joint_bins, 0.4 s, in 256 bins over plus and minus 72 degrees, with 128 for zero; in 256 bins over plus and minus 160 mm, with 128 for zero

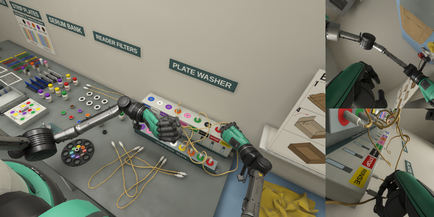R joints 49 48 -51 52 -22 45 -1, 682 -346 160, 97 8 -21, -7 100 6, 0, tips 18 38 107, 19 52 108, 7 46 63, -10 43 55, -22 42 51. L joints 33 3 -36 87 102 -56 -162, 461 -194 280, 54 -84 10, 84 54 0, 6, tips 17 -32 106, 18 -62 108, 6 -44 74, -10 -40 66, -21 -39 59. Torso joints 353. Base. Camera 77 -306 754, 63 32 -70, 51 -86 7

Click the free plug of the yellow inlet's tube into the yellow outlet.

128 126 128 124 128 130 126 0 129 133 125 129 124 125 128 128 128 128 128 129 128 128 128 128 128 128 127 128 128 128 16 128 128 128 128 128 128 128 128 128 128 128 128 128 128 128 128 128 128 128
